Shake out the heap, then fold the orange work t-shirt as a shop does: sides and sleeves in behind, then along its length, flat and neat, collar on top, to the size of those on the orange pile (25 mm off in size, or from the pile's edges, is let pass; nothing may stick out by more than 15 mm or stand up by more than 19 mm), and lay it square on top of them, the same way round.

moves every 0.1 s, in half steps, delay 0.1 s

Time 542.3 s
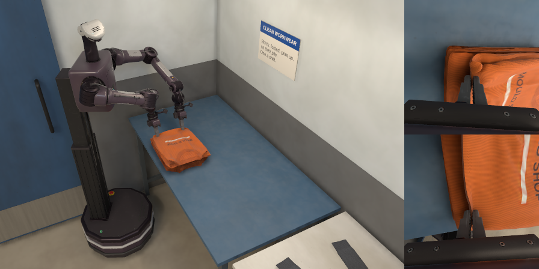C536 R424842717514598485545481413004e424742662 L464843735511594468543466416004e409735798

R496496501 L497496503
hold
R498498499 L498498499
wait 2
R496500501 L496498501
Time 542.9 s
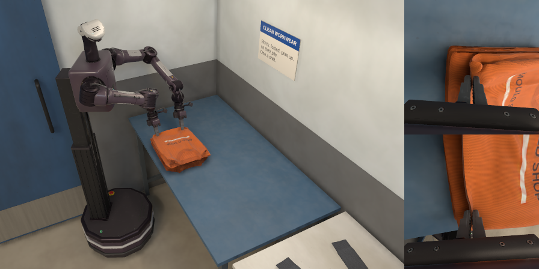C536 R424842718514598485545481413004e423742663 L464842736510594468543466416004e409735799

R495500503 L495498503
R495498503 L495498505
R495498503 L495498503
R495498503 L495498503
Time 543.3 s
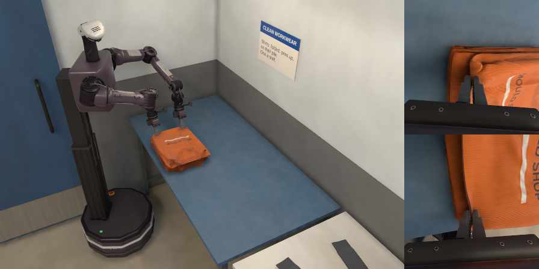C536 R423842719514598485545481413004e423742664 L463842737511594468543466416004e408735800

R495498503 L495500503
R495498503 L495500503
R495500503 L495498503
hold
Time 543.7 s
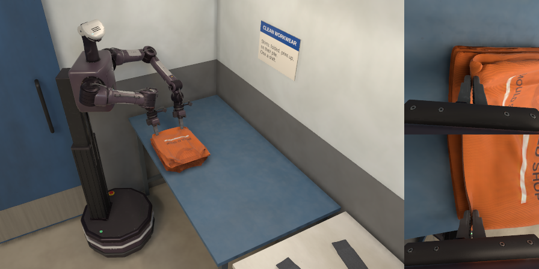C536 R423842720514598485545481413004e423742665 L463842738511594468543466416004e407735800

R498498499
hold
hold
hold
R498498499502500501500 L498498501
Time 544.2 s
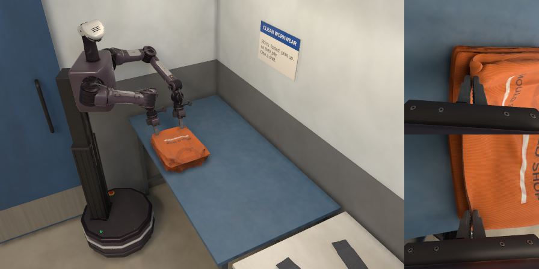C536 R423842720514598485545481413004e422742665 L463842738510594468543466416004e407735801

L496498501499500498500
R496500501 L497498503
R495500503502500501500 L495498503
R495498503 L495498503
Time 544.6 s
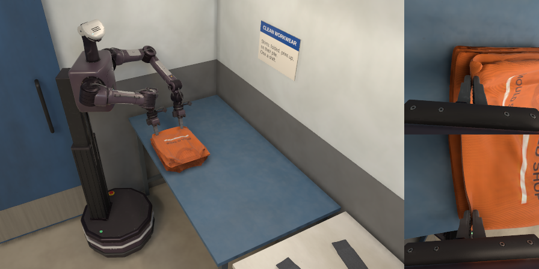C536 R423842720513598486545482413004e423742664 L463842739511594467543466416004e407735801

R495498503502502501500 L495498505
R495498503505502503500 L495498505
R495498503 L495498505
R495498505504500501500 L495498505
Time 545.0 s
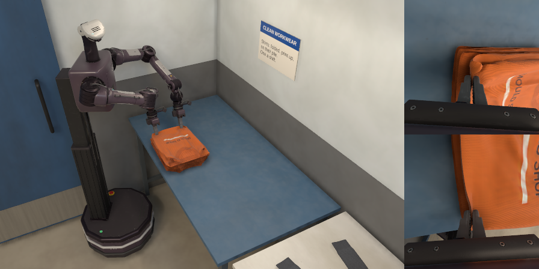C536 R422842721512599488545484412004e423742664 L462842740511594467543466416004e406734802

R493498506504500501500 L493498506
R495498503502500501500 L493498504
R496500501502500501500 L495498503
R496500501502500501500
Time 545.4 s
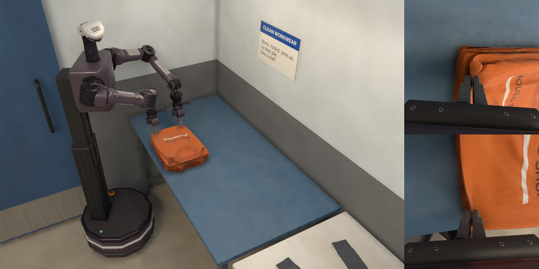C536 R421842723511599491545487412004e423743663 L461842741511594467543466416004e405734803

L496500501
hold
hold
R496498499
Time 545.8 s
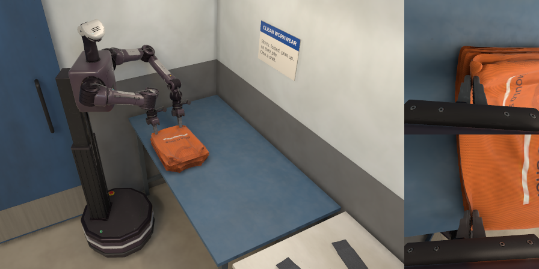C536 R421842723510599492545488412004e423743663 L461842742511594467543466416004e404734804

hold
R498498499
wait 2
R499500496 L499500496
R500504494 L500502494
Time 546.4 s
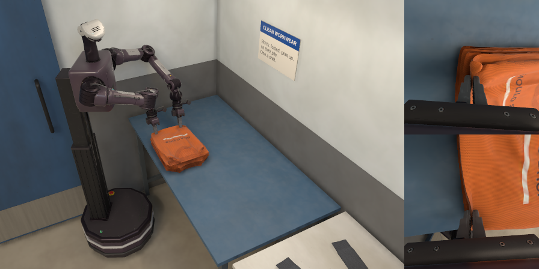C536 R421842723510599492545488412004e423743663 L461842742511594467543466416004e404734804

R500504494 L500502494
R500504494 L500502494
hold
hold
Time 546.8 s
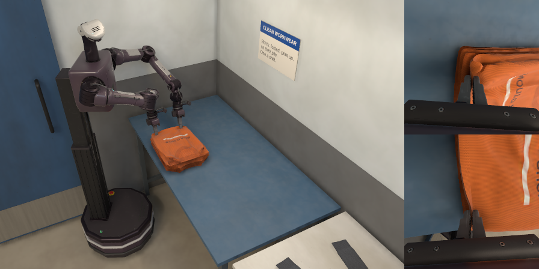C536 R421843722510599491545488412004e423743662 L461843741511594467543466416004e405735803

hold
R497498497501498502500
R497498497501498502515 L499498498500500500515
R499498498502500499500
hold
